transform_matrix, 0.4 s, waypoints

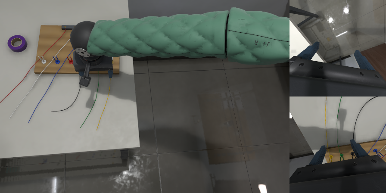R 814 -535 887, 0 1 -100, 79 62 0, 77. L 706 -15 1052, 0 0 -100, 0 100 0, 110. Camera 541 -307 1619, 13 -33 -94, -83 -55 8
right matrix: -0.618 0.786 0.000 0.814 0.786 0.618 0.006 -0.535 0.005 0.003 -1.000 0.887; gripper: 0.077
left matrix: -1.000 0.000 -0.002 0.706 0.000 1.000 0.002 -0.015 0.002 0.002 -1.000 1.052; gripper: 0.110

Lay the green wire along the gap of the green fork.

right matrix: -0.618 0.786 -0.004 0.797 0.786 0.618 -0.001 -0.511 0.001 -0.004 -1.000 0.957; gripper: 0.110
left matrix: -1.000 0.000 -0.003 0.706 0.000 1.000 0.003 -0.015 0.003 0.003 -1.000 1.052
